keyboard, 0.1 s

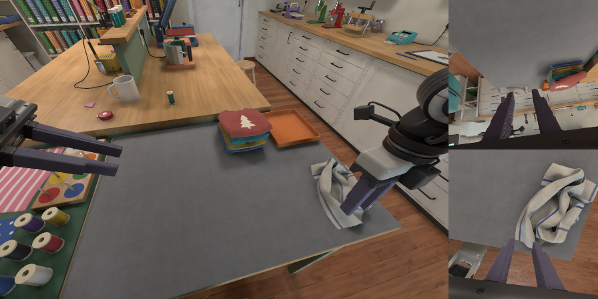R 298 358 173, 3 100 -8, 96 0 29, 35. L -205 231 199, 78 59 21, -25 -1 97, 35. Base. Head 0 46. Camera 1258, 0 72 70, 100 0 0

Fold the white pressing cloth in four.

R> f1 s1 L> a1
